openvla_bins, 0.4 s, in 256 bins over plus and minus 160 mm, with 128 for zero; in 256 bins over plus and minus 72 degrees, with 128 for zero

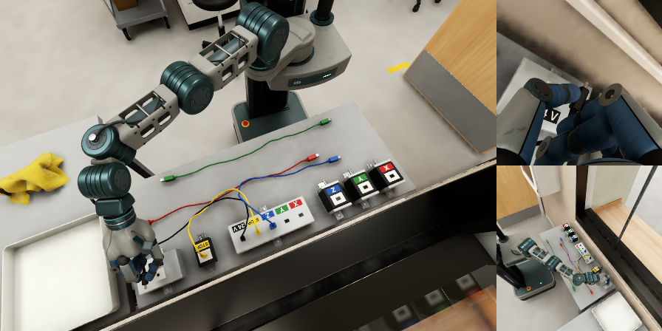R -257 270 566, 12 92 38, -99 15 -5, 7, tips 0 -11 158, -17 0 122, 0 15 156, 23 0 94. Base. Camera 717, -4 -38 -92

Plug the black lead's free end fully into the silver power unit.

124 117 128 125 101 120 0 128 128 128 128 128 128 128 128 128 128 128 128 128 128 128
